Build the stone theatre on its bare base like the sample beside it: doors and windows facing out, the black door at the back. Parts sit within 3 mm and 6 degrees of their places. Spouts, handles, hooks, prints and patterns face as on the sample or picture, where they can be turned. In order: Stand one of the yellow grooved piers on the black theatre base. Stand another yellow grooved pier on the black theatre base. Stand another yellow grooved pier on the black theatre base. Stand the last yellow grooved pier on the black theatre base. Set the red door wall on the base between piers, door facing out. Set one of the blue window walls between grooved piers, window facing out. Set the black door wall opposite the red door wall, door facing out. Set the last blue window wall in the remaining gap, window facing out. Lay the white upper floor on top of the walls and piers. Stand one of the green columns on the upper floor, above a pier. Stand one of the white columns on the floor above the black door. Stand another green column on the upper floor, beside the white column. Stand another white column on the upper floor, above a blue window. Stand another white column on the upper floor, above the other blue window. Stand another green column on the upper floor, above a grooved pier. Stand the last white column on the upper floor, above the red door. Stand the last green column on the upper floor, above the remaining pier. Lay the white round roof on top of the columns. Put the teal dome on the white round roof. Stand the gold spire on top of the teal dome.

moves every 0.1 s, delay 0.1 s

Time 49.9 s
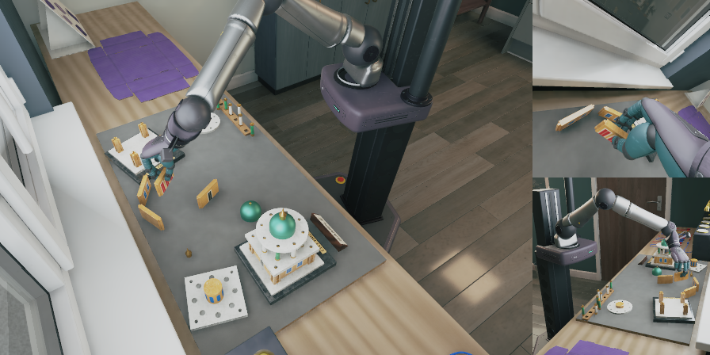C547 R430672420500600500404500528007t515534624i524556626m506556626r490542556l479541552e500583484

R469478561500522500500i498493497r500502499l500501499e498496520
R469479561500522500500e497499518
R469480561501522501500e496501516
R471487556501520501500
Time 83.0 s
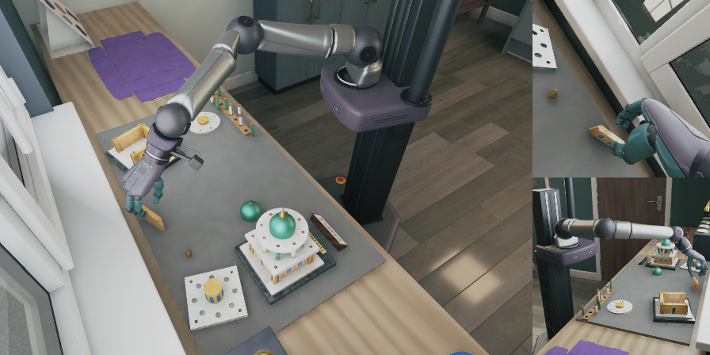C547 R428680393486599510439500420028t515525624i524568625m506569625r490540566l479539560e487616491

hold
hold
R501499501
hold
hold
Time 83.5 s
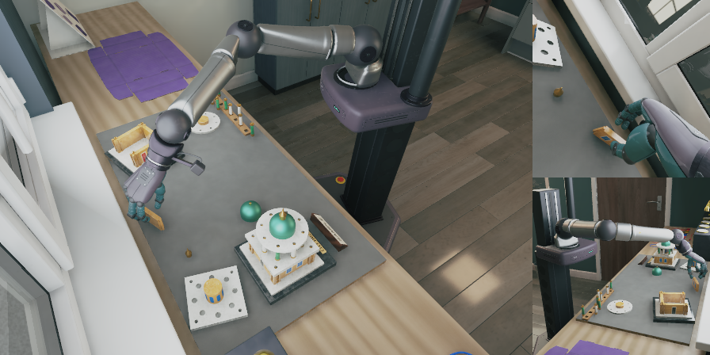C547 R428682392486598511440500420028t515525624i524568625m506569625r490540566l479539560e487617490

R501508501t500505500i500495500m500495500
R501516501
R501520501t500505500i500494500m500495500
R501517501t500504500i500494500m500495500
Rt500504500i500494500m500495500
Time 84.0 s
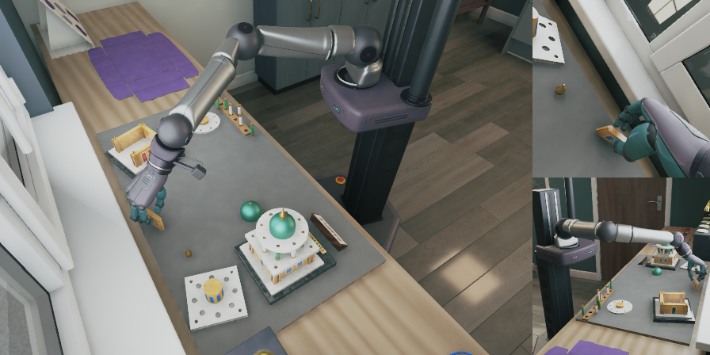C547 R428687392486599511440500420017t515531624i524562626m506563625r490540566l479539560e487619490

R501505502t500504500i500494500m500495500
Rt500504500i500494500m500495500
Rt500499500i500499500m500495500
R500499501t501503499i499497499m500499499
